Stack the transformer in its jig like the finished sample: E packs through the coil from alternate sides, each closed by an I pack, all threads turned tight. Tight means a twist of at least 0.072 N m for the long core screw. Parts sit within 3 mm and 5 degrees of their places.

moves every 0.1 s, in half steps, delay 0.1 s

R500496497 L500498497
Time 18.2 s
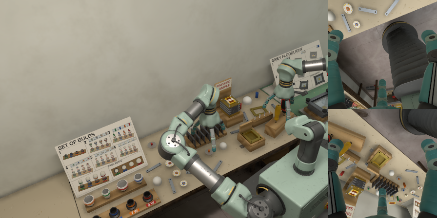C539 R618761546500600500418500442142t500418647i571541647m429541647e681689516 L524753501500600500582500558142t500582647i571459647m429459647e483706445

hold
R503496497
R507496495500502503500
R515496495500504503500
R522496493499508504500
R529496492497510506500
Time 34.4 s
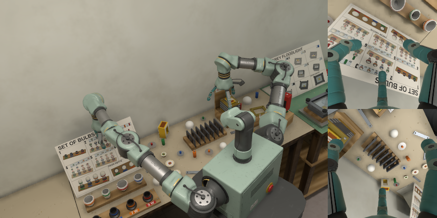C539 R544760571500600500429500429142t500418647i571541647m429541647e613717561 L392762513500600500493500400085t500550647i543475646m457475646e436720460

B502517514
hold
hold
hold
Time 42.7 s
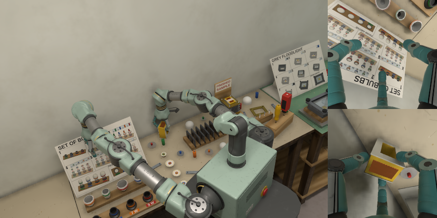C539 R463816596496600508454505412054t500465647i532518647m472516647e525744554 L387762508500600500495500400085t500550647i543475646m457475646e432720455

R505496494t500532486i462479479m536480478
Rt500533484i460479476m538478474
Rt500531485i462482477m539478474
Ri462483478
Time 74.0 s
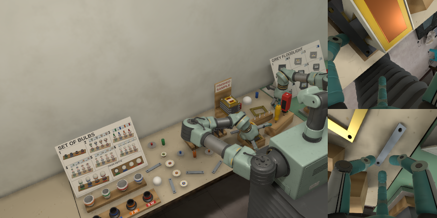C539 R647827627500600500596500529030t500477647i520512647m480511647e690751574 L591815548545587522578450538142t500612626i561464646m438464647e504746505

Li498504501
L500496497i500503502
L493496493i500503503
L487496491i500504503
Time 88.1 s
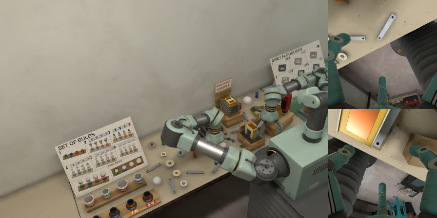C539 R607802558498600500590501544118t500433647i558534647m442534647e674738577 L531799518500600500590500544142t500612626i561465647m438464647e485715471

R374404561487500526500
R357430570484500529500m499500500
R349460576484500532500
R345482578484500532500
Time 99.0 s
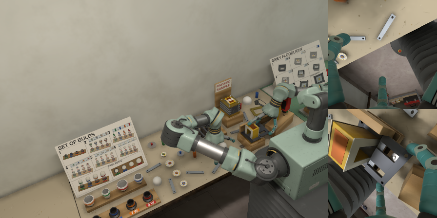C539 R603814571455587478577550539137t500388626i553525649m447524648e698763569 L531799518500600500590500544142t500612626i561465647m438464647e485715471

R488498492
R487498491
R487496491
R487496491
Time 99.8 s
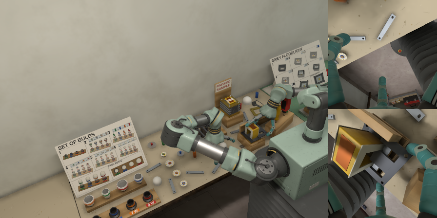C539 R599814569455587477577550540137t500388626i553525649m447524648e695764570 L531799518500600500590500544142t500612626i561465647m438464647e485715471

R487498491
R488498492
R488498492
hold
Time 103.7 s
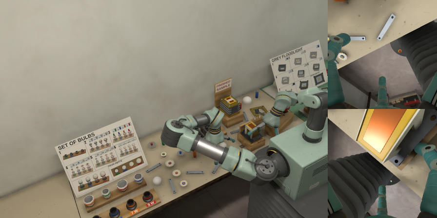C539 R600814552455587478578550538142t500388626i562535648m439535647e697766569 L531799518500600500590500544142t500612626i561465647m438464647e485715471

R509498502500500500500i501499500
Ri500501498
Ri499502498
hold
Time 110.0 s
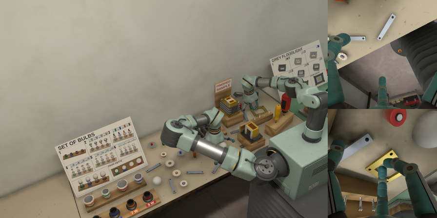C539 R604828630519597513581477555051t500420647i509505647m492505647e643752575 L531799518500600500590500544142t500612626i561465647m438464647e485715471

R507498498
R513498498
R521498498
R525498499
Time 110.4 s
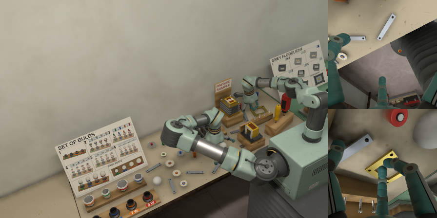C539 R604828630519597513581477555051t500420647i509505647m492505647e644752576 L531799518500600500590500544142t500612626i561465647m438464647e485715471

R525496499t500499500
R521496498t500495498
Rt500497499
Rt500499499
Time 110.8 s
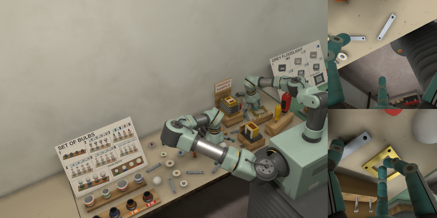C539 R608828630519597513581477555053t500417646i509505647m492505647e648752576 L531799518500600500590500544142t500612626i561465647m438464647e485715471

Rt500502501
Rt500503501
R500494497
R497488497
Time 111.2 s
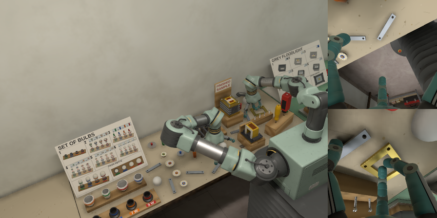C539 R608828630519597513581477555052t500418646i509505647m492505647e648752576 L531799518500600500590500544142t500612626i561465647m438464647e485715471

R497478497
R498470496t500501500
R500474497
hold
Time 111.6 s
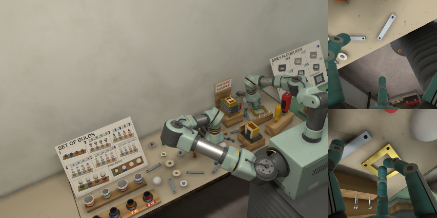C539 R608825630519597513581477555051t500420646i509505647m492505647e648750577 L531799518500600500590500544142t500612626i561465647m438464647e485715471

hold
hold
hold
R501486496500504500500t500510501i511506500m489506500
R501476496501512501500t500524501
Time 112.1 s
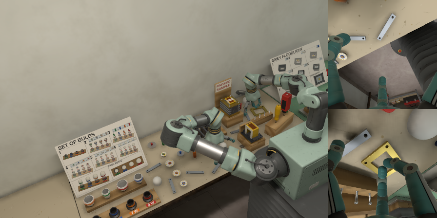C539 R607824630519597513581477555052t500423647i511506647m490506647e648749577 L531799518500600500590500544142t500612626i561465647m438464647e485715471

R498474493500530503500t500523500
R497478489499554504500t500519499m495503500
R492488485497578506500t500514499
R491492483497598506500t500512500
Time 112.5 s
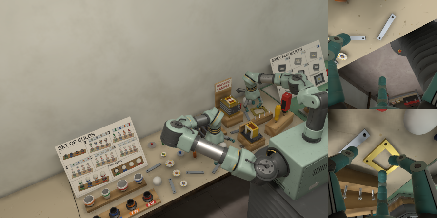C539 R607821629519598509589479541049t500447647i519511647m481511646e646748576 L531799518500600500590500544142t500612626i561465647m438464647e485715471

R489496482499608507500t500512500
R489496479499614507500t500512500
R489496479502616507500t500512500
R490496478502618507500t500512500
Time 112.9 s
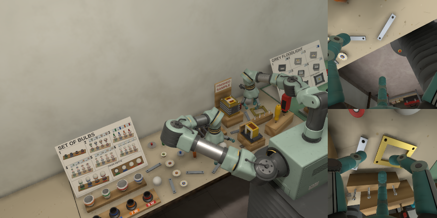C539 R605821627518598498598482488039t500463647i520511647m480512646e640750575 L531799518500600500590500544142t500612626i561465647m438464647e485715471

R490498478503618506500t500512500
R490498478505618507500t500503499i495497498m505497498e511520502
R492498476506618505500t500509496i485491493m515491493
R492498476506616505500t500502499i498499499m502499499
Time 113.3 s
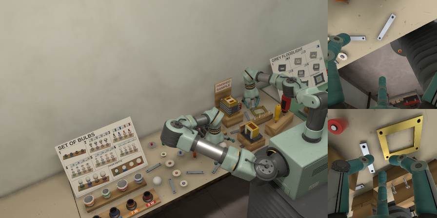C539 R603821624511599491573486434029t500474646i517510646m482510646e642752575 L531799518500600500590500544142t500612626i561465647m438464647e485715471

R493498478507616504500t500509498i494497497m506497497
R490498478506618503500t500498502i509505503m491505504
R490496478506618503500t500499502
R489496476507618501500t500497502
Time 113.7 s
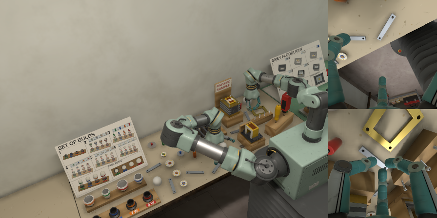C539 R601821621503599490523490403021t500479645i515508644m485509645e649754576 L531799518500600500590500544142t500612626i561465647m438464647e485715471

R489496476507618501500
R488496478507618498500
R489496479507618498500i501501501
R488498478506618497500
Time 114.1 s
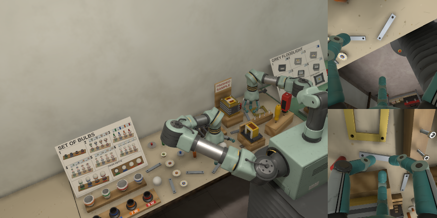C539 R599821618498600494463493407029t500477647i519511646m480511647e655757577 L531799518500600500590500544142t500612626i561465647m438464647e485715471

R488496478506618497500
R488500478504618496500e498530493
R488510478504614496500
R488524481503608494500
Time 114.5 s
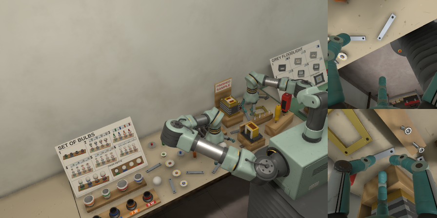C539 R597821616497600498416497445030t500477647i520512647m480511647e657761576 L531799518500600500590500544142t500612626i561465647m438464647e485715471

R491534483501588496500
R492536488501566496500
R497526492501540499500
hold
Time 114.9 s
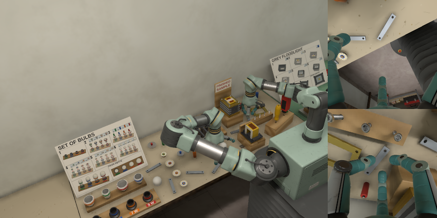C539 R595826613500600500401500488030t500477647i520512647m480511647e655766575 L531799518500600500590500544142t500612626i561465647m438464647e485715471

R501504496500508500500
hold
hold
hold
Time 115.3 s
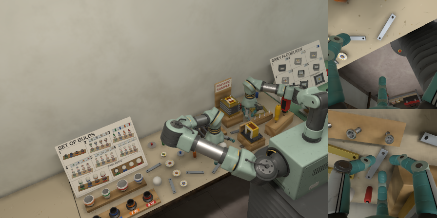C539 R595827613500600500400500493030t500477647i520512647m480511647e655767575 L531799518500600500590500544142t500612626i561465647m438464647e485715471

R501508499500496500500
R501520499500494500500
R501530499
R501532499
hold
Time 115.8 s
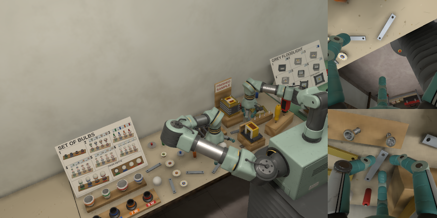C539 R595829613500600500400500491030t500477647i520512647m480511647e654768574 L531799518500600500590500544142t500612626i561465647m438464647e485715471

R504524496
hold
hold
hold
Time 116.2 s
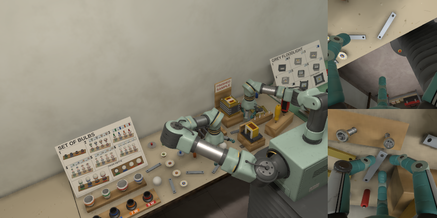C539 R594830613499600501400499491030t500477647i520512647m480511647e653769574 L531799517500600500590500544142t500612626i561465647m438464647e486715471

hold
hold
hold
hold
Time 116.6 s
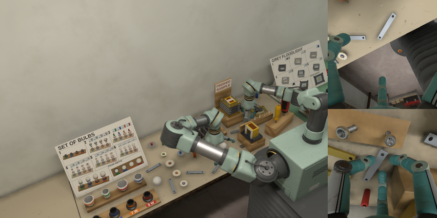C539 R594830613499600501400499491030t500477647i520512647m480511647e653769574 L531799518500600500590500544142t500612626i561465647m438464647e486715472

hold
hold
hold
hold
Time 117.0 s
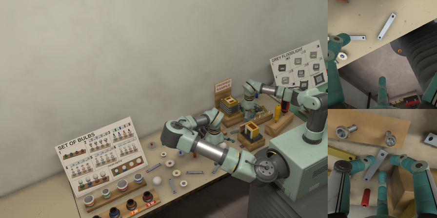C539 R594831614499600501400499491030t500477647i520512647m480511647e653769574 L531799518500600500590500544142t500612626i561465647m438464647e486715472

hold
hold
hold
hold
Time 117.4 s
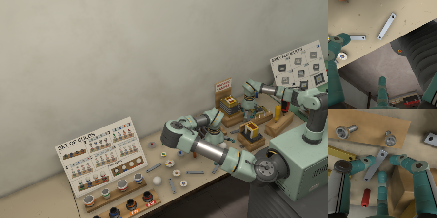C539 R594830614499600501400499491030t500477647i520512647m480511647e653769574 L531799518500600500590500544142t500612626i561465647m438464647e486715472

hold
hold
hold
hold
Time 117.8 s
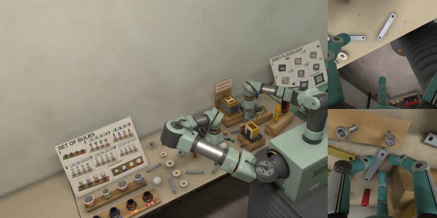C539 R594830614499600501400499491030t500477647i520512647m480511647e653769574 L531799518500600500590500544142t500612626i561465647m438464647e486715472

hold
hold
hold
hold
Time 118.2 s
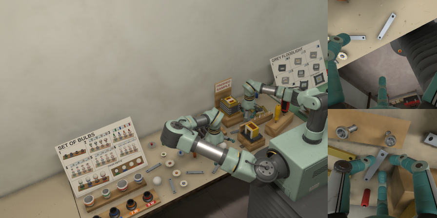C539 R594830614499600501400499491030t500477647i520512647m480511647e653769574 L531799518500600500590500544142t500612626i561465647m438464647e486715471

hold
hold
hold
hold
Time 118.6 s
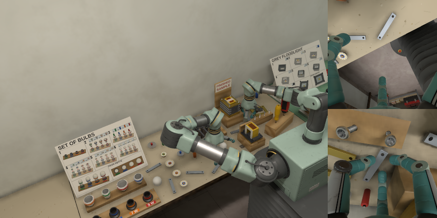C539 R594830614499600501400499491030t500477647i520512647m480511647e653769574 L531799518500600500590500544142t500612626i561465647m438464647e486715471

hold
Rt500504500i496498500m504498500
Rt500505500i495497500
Rt500505500i495497500m504498500
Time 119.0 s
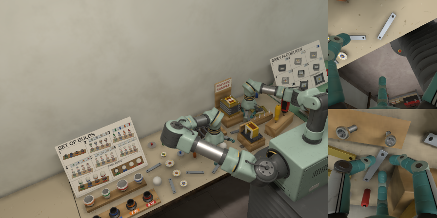C539 R594830614499600501400499491027t500479647i519511647m482510647e653769574 L531799518500600500590500544142t500612626i561465647m438464647e486715471

Rt500505500i495497500m504497500
Rt500505500i495497500m504497500
Rt500505500i495497500m505497500
Rt500505500i495497500m505498500
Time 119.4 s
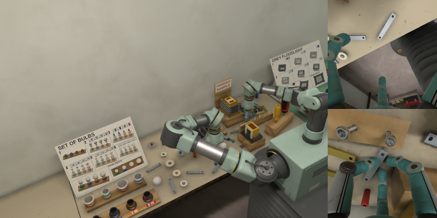C539 R594830614499600501400499491014t500485647i513508647m486507647e653769574 L531799518500600500590500544142t500612626i561465647m438464647e486715471

Rt500505500i495497500m505498500
Rt500505500i495497500m505497500
Rt500505500i494497499m505497500
Rt500505500i495497499m505497500
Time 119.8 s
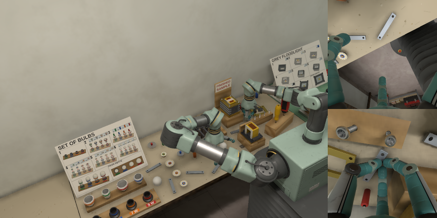C539 R594830614499600501400499491002t500491647i507504647m492505647e653769574 L531799518500600500590500544142t500612626i561465647m438464647e486715471

Rt500505498i493496496m506496496
Rm506496496
Rt500505497i493495496m506496496
hold
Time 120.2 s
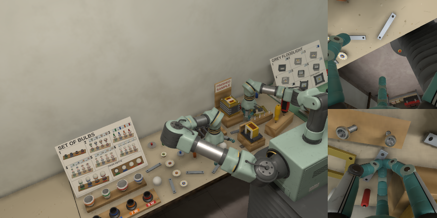C539 R594830614499600501400499491000t500493647i506504647m493504647e653769574 L531799518500600500590500544142t500612626i561465647m438464647e486715471

Rt500505498i493496497
hold
hold
hold
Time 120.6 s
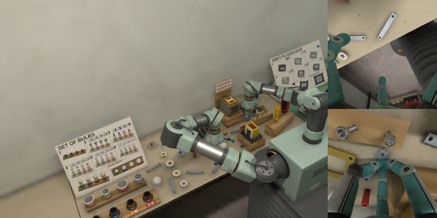C539 R594830614499600501400499491000t500493647i506504648m493504647e653769574 L531799518500600500590500544142t500612626i561465647m438464647e486715471

hold
Rt500504498
hold
hold
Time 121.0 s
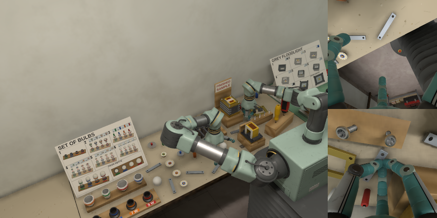C539 R594830614499600501400499491000t500493647i506504648m493504647e653769574 L531799518500600500590500544142t500612626i561465647m438464647e486715471

hold
hold
Ri494497496
hold
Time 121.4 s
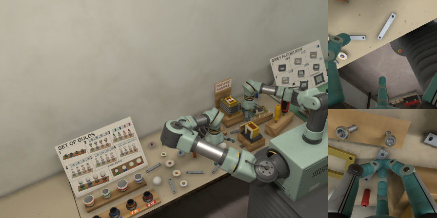C539 R594830613499600501400499491000t500493647i506504648m493504647e653769574 L531799518500600500590500544142t500612626i561465647m438464647e486715471

hold
hold
Ri494497497
hold
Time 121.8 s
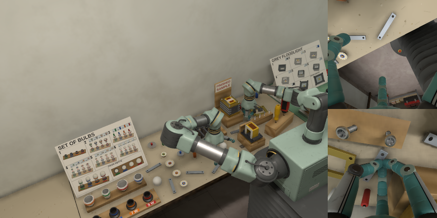C539 R594830613499600501400499491000t500493647i506504647m493504647e653769574 L531799518500600500590500544142t500612626i561465647m438464647e486715471

hold
hold
hold
hold
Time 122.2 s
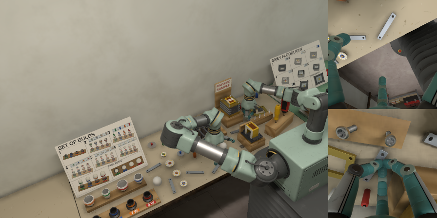C539 R594830614499600501400499491000t500493647i506504647m493504647e653769574 L531799518500600500590500544142t500612626i561465647m438464647e486715471

Rt500503498
Rt500501498i496498497m504498497
Rt500494499i503503499m497502499
Rt500486500i512507500m489506500
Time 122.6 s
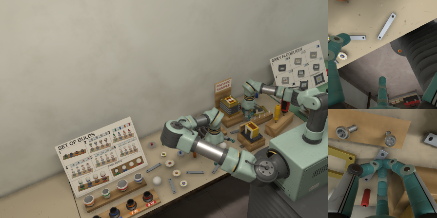C539 R594830614499600501400499491000t500492647i506504647m493504647e653769574 L531799518500600500590500544142t500612626i561465647m438464647e486715471

Rt500484500i514509500m487508500
Rt500489500
Ri506503500
Rm498501500
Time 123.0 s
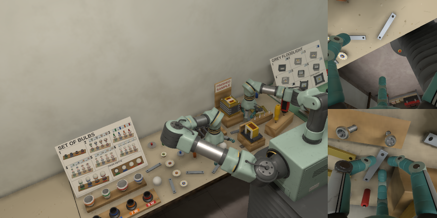C539 R594830614499600501400499491029t500476646i519512647m481511646e653769574 L531799518500600500590500544142t500612626i561465647m438464647e486715471

hold
Rt500501500
Ri500499500
hold
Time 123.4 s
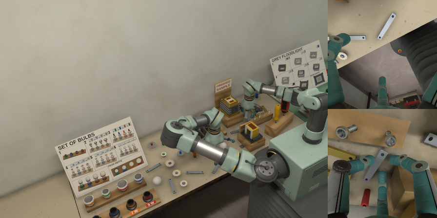C539 R594830614499600501400499491031t500476646i520512647m480511646e653769574 L531799518500600500590500544142t500612626i561465647m438464647e486715471

hold
hold
hold
hold
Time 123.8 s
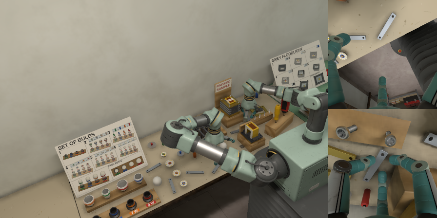C539 R594830614499600501400499491030t500477646i520511647m480511646e653769574 L531799518500600500590500544142t500612626i561465647m438464647e486715471

hold
hold
hold
Re499492501
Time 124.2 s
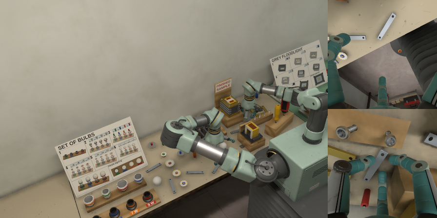C539 R594830614499600501400499491030t500477646i520511647m480511646e653769574 L531799518500600500590500544142t500612626i561465647m438464647e486715471

Re500478506
R507514495e499462510
Re498452511
Re496448510
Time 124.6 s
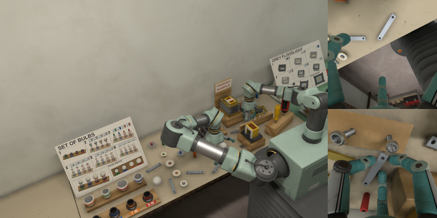C539 R594833613500600500400500491030t500477646i520511646m480511646e654765575 L531799519500600500590500544142t500612626i561465647m438464647e486715471

Re492448509
Re488448508
Re485448505
Re480452504
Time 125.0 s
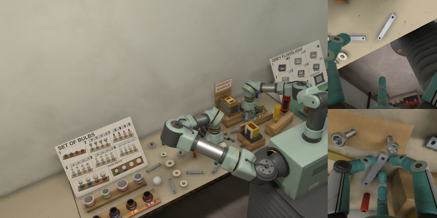C539 R595833613500600500400500491030t500477646i520511647m480511646e653757577 L531799518500600500590500544142t500612626i561465647m438464647e485715471

Ri500501500e476450503
Re473448500
Re472452498
hold
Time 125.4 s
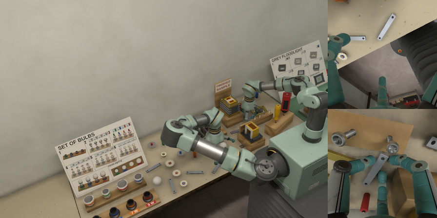C539 R595833613500600500400500491030t500477646i519512646m480511646e651748577 L531799518500600500590500544142t500612626i561465647m438464647e485715471

hold
hold
hold
hold
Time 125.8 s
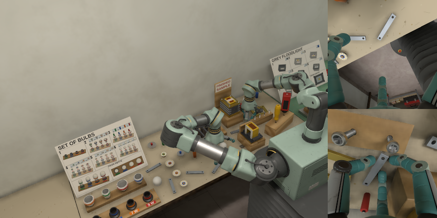C539 R595833613500600500400500491030t500477646i519512646m480511646e649746577 L531799518500600500590500544142t500612626i561465647m438464647e485715471

hold
R503488497
R503478497
R506476497
R507480495499500499500
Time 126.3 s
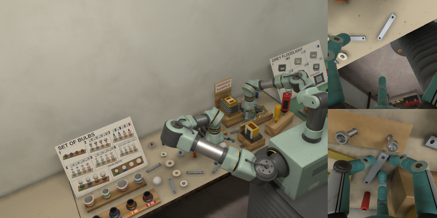C539 R595830613500600500400500491030t500477646i519512646m480511646e650745577 L531799518500600500590500544142t500612626i561465647m438464647e485715471

hold
hold
hold
hold
R501508499500498500500
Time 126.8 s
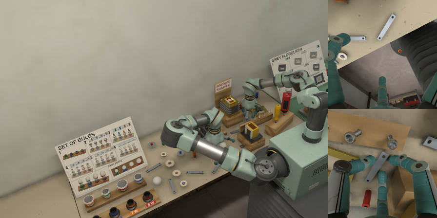C539 R595830613501600499400501491030t500477646i519512646m480511646e650744577 L531799518500600500590500544142t500612626i561465647m438464647e485715471

R499518499
R499520499
R499514499501500501500
hold
